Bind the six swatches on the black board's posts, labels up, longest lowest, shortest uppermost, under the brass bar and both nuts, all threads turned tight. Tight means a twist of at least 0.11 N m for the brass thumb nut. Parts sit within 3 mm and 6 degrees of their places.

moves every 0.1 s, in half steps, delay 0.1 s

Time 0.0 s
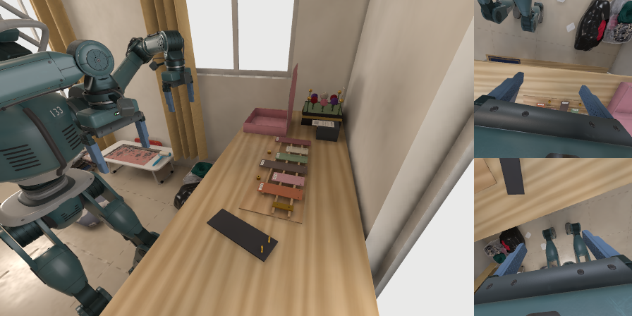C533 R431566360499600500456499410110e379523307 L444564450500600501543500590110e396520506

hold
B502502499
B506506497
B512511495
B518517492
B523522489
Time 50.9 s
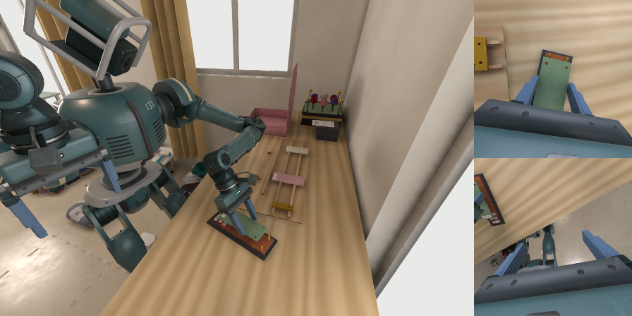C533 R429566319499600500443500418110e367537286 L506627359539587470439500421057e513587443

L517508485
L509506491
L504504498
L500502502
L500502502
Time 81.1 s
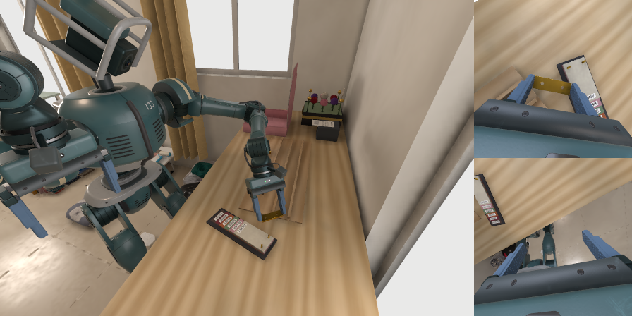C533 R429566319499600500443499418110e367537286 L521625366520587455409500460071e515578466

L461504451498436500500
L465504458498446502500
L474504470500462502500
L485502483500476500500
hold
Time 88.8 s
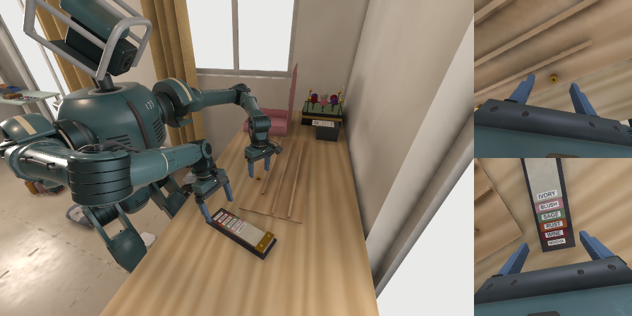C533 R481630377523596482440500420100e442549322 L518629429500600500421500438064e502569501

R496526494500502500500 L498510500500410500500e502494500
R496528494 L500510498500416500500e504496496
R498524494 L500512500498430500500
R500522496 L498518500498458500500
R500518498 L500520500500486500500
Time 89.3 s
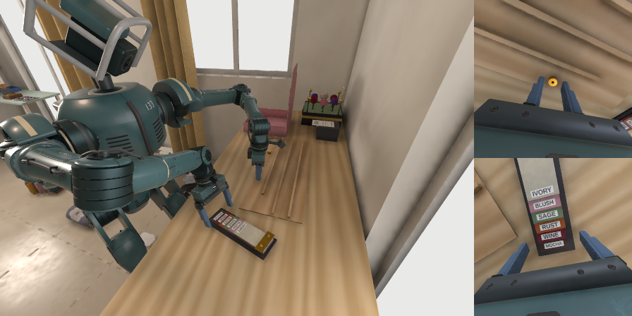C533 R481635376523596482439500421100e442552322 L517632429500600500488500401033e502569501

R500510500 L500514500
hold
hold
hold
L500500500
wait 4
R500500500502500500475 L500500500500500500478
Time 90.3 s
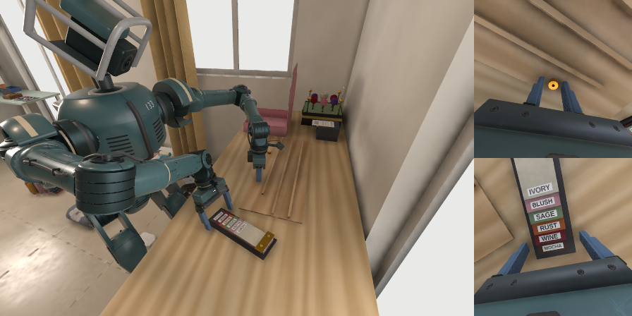C533 R481638375523596482439500421100e442554322 L517635429500600500494500400033e502570500

hold
hold
hold
hold
hold
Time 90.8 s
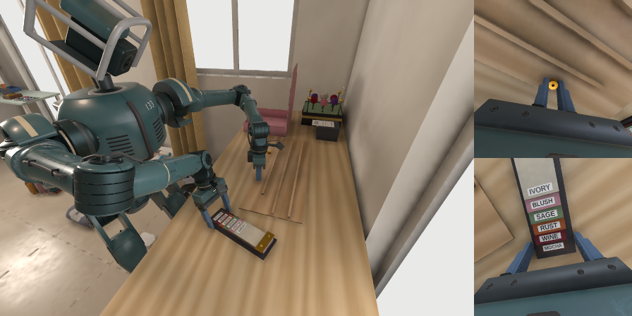C533 R481638375523596483439501421080e442554321 L517635429500600500494500400016e502570501

R500500500498502500494 L500488500500500500494
L500464500
L509448485
R500500500500500500500 L524444462
L538458437
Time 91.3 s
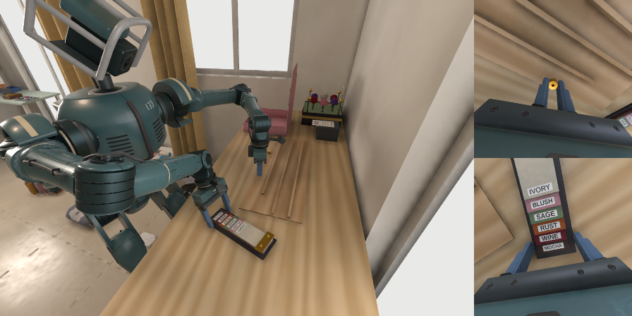C533 R481638375523596482439500421080e442554322 L519627427500600500494500400016e503569500

L549480419
L554496408
L556500404
L550500402
L539500399
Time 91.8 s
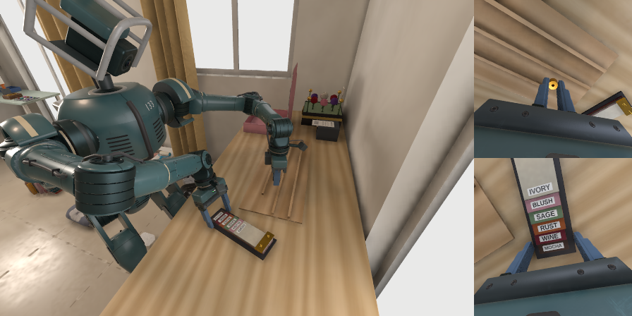C533 R480638376523596482439500421080e442554321 L533623403499600500494500400016e514572478

L521500396500504498500
L501500392500508498500
L479502395500512498500
L457502401498514498500
L442500410498516500500e491496422
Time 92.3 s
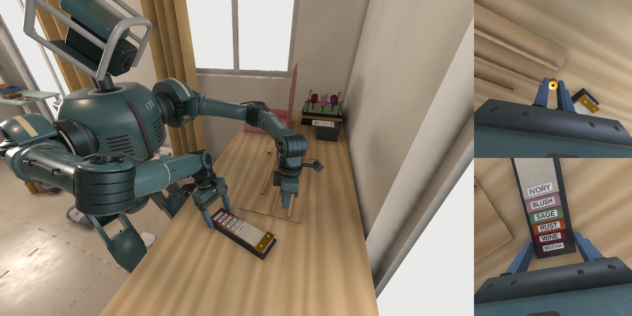C533 R481638375523596482439500421080e442554321 L534623375500600501487501401016e517574449

L430500417500516500500
L424500419500516500500
L425500423498514500500
L435498434498512500500
L455500453500508500500
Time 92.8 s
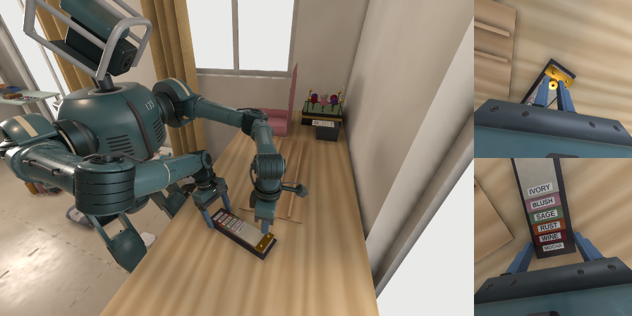C533 R481638375523596482439500421080e442554321 L515623353500600500473500404016e513573428

L472500472500506500500
hold
hold
hold
hold
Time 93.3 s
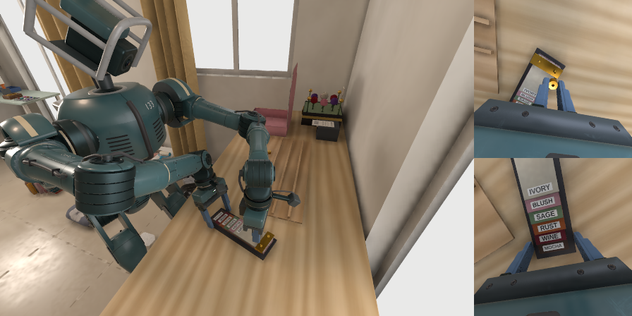C533 R481638375523596482439500421080e442554321 L510623347500600500470500405016e510573421

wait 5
L508510495
L516522493
L514522495
L508516497
L504510498
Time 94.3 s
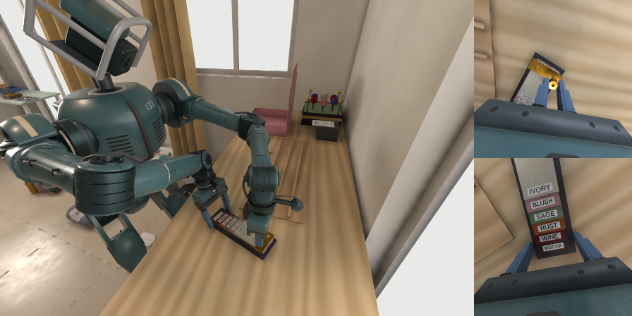C533 R481638375523596482439500421080e442554321 L512626347500600500470500405016e509575420

hold
L500502500
L500504502
L498504502
L498502500
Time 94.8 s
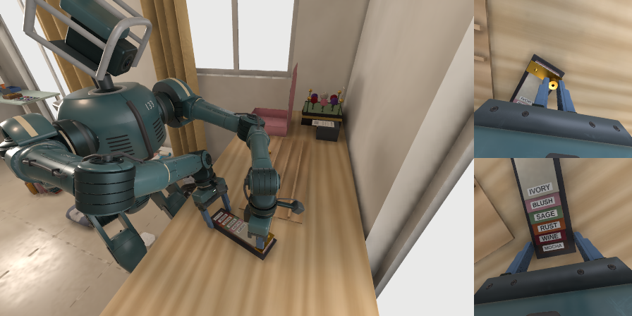C533 R481638375523596482439500421080e442554321 L513628346500600500470500405016e509575420

L498504500
L500506498
L500506500
L502504500
L502502502
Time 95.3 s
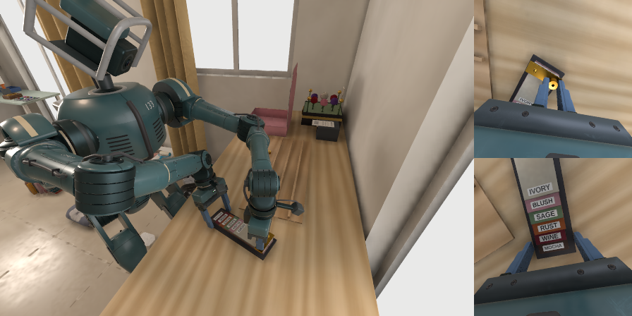C533 R481638376523596482439500421080e442554321 L513629346500600500470500405016e509576420

L500502502
L498502502
L498504500
hold
L500504500
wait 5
L500504500500530500500
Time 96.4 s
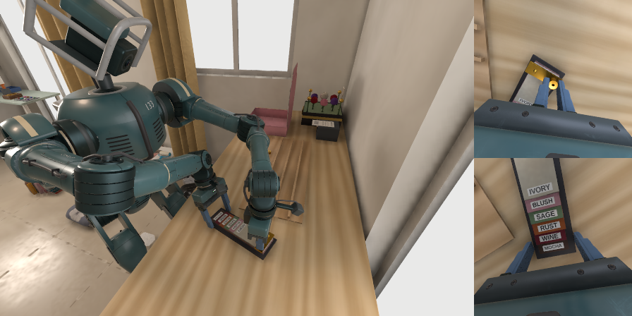C533 R480638376523596483439500421080e442554321 L513630346500600500470500405016e509576420

L500504500500564500500
L500504500500588500500
L500504498502602500500
L500504498502608498500
L500502498500608498500
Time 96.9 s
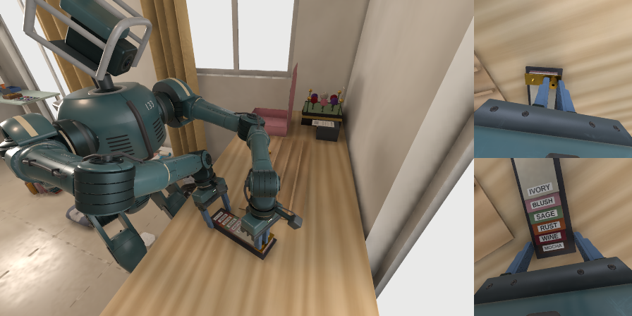C533 R480638376523596483439501421080e442554321 L513630346500600500421500439016e509575420

L500502500500610500500
L498502500502610500500
L498502500502610498500
L498502500502610500500
L498502500502610500500
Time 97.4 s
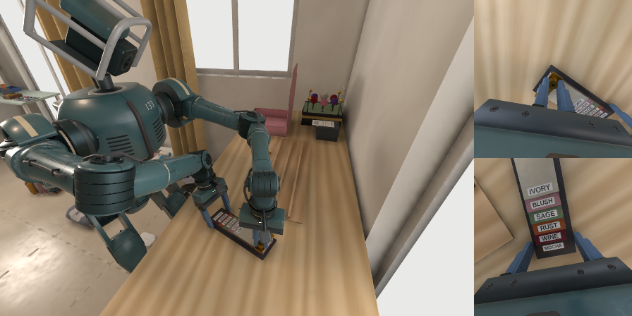C533 R480638376523596482438500421080e442554321 L513630346500600500407500536016e510572420

L498502500502610500500
L498502500502608500500
L498502500502608500500
L498502502502608500500
L498502502502608500500
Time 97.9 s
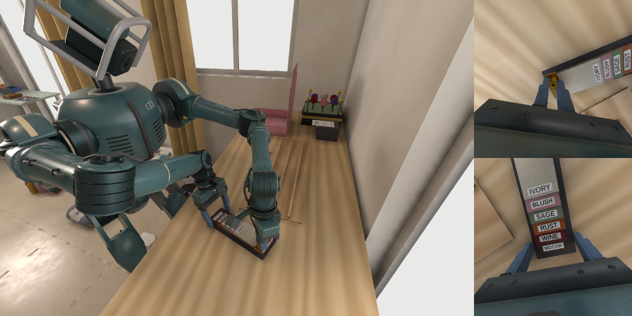C533 R480638376523596482438500421080e442554321 L513630346500600500482500598016e510571420

L498502502502608500500
L498502502502610500500
L498502502502608500500
L498502502502606498500
L498502502502592498500
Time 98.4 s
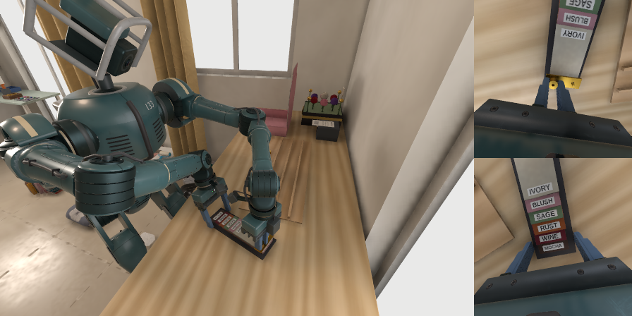C533 R480638376523596482439500421080e442554322 L513630346500600499574501567016e510569420

L498502502502570500500
L500502502502540500500
hold
L500502502502502500500
hold
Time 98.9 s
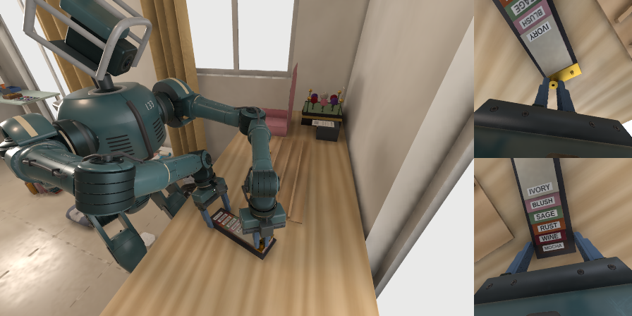C533 R480638376523596483439500421080e442554322 L513630346500600499598500519016e510569420

hold
L500502502502498500510
L500502502502498500508
hold
hold
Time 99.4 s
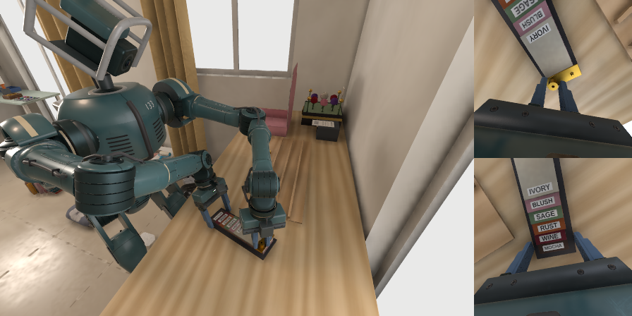C533 R481638376523596483439500421080e442554321 L513630346500600500598500520024e510569420

L500498500500494500500
L500498500500468500500
L500500500498438500500
L498500500498412500500
L500500500500396500500
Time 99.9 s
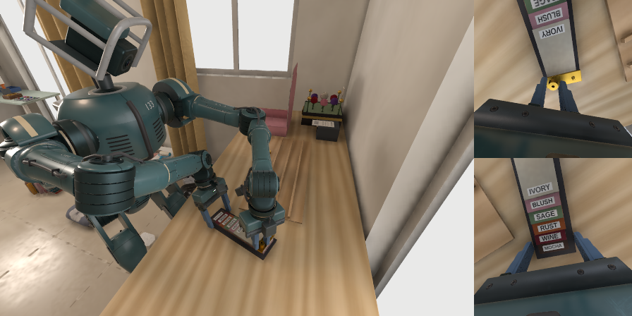C533 R481638376523596483439500421080e442554321 L513630346500600500587500550024e510569420

L500500500500390502500
L500502500498388502500
L500502500498388500500
L500500500500388500500
L500498498500388500500
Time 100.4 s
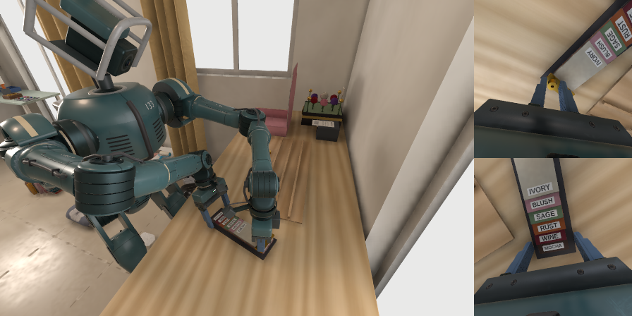C533 R481638376523596483439500421080e442554321 L513630346500600500501500600024e510570420

L500500498498388500500
L500500500498388500500
L500500502498388500500
L500500500498388500500
L500500500498388502500e498514500
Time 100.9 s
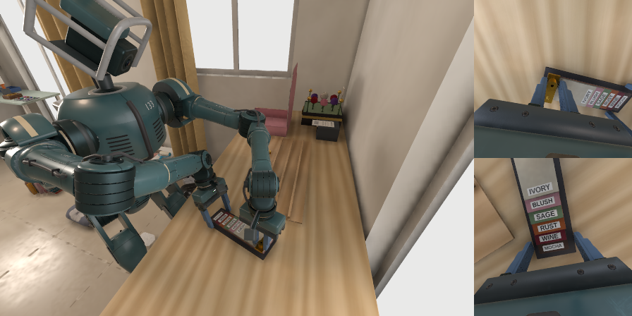C533 R481638376523596483439500421080e442554321 L513630346500600500413500550024e510571420

L500500500498388502500
L500502500500388500500
L500500500500388500500
L500500500498392500500
L500500500498406500500
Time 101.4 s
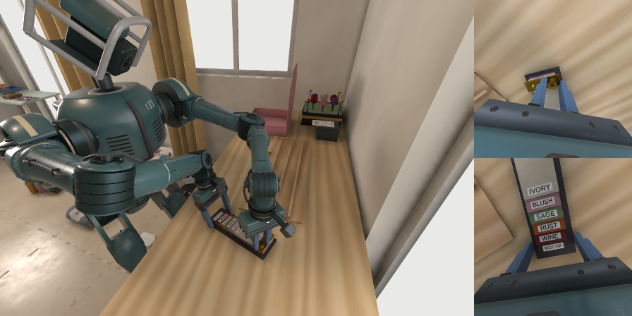C533 R481638376523596483439500421080e442554321 L513630346500600500414500449024e509574420

L500500500500426502500
L500500500500458502500
L500500500500486500500
hold
hold
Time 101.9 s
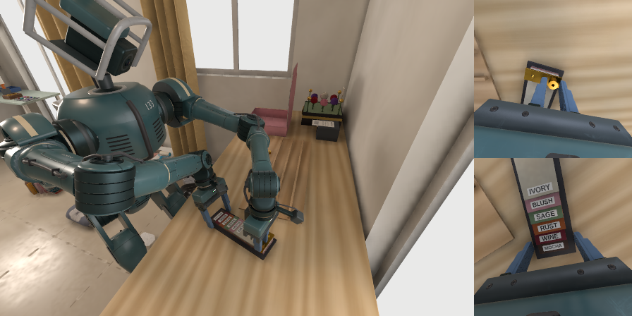C533 R481638376523596482439500421080e442554321 L513630346500600500445500417024e509575420

L500500500500502500488
hold
L500500500500500500500
hold
L500500500500504500500
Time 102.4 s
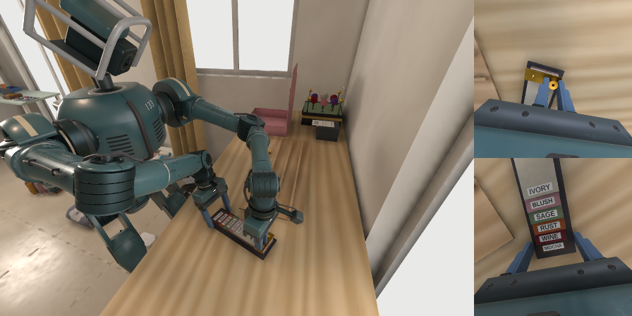C533 R481638376523596482439500421080e442554321 L513630346500600500444500417016e509575420

L500500500500532500494
L500500500500564500500
L500500500500588498500
L500500500500602498500
L500500500502610498500
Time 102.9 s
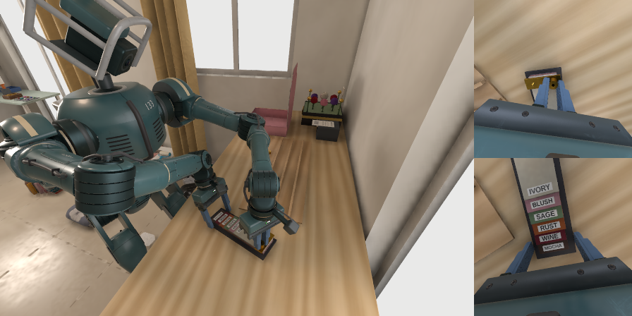C533 R481638375523596482439500421080e442554321 L513630346500600500410500455016e510574420

L500500500502614498500
L498500500502614498500
L498500500502610500500
L498500500502612500500
L498500500502614498500
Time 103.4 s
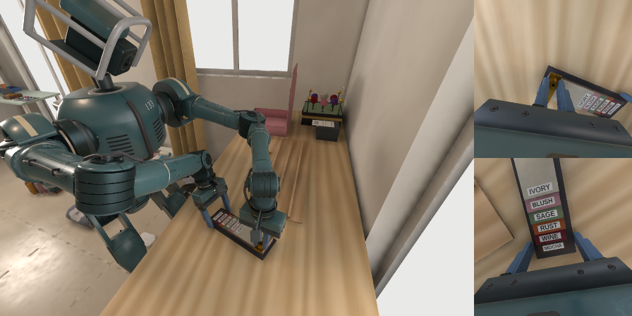C533 R480638376523596482438500421080e442554322 L513630346500600500417500556016e510572420

L498500500502612498500
L498500500502612500500
L498500500502612500500
L498500502502612500500
L498500502502612500500
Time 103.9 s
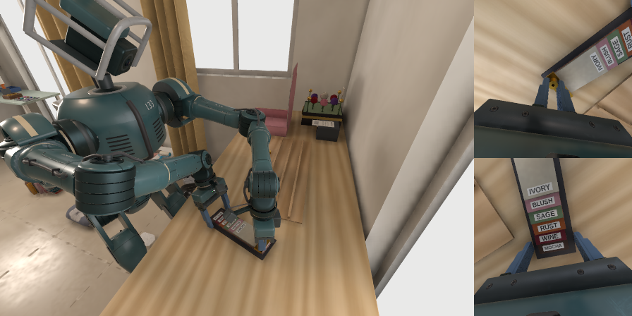C533 R480638376523596482438500421080e442554322 L513630346500600500508500600016e510570420

L498500502502612500500
L498500502502612498500
L498500502502608498500
L498500502502594500500
L498500502504574500500
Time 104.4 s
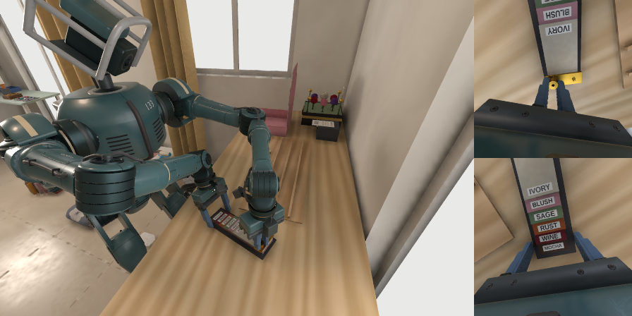C533 R480638376523596483439500421080e442554322 L513630346500600499589501545016e510569420

L500500502502542500500
L500500502502514500500
hold
L498500502
L498500502500500500510
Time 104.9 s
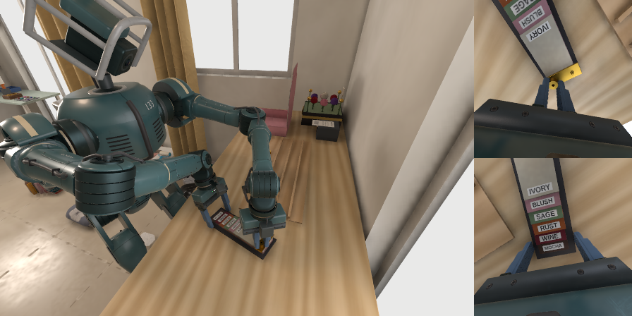C533 R480638376523596483439500421080e442554322 L513630346500600499598500519016e510569420

L498500502502500500508
hold
hold
L502500500500494500500
L500500500498468500500
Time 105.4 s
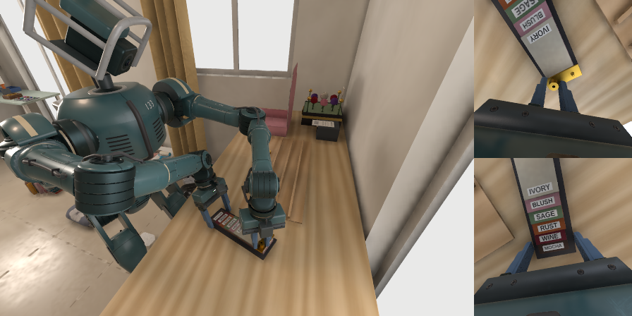C533 R481638376523596483439500421080e442554321 L513630346500600500598500520024e510569420

L500500500498438500500
L500500500500412500500
L500500500500396500500
L500500500498392500500
L500500500498390500500
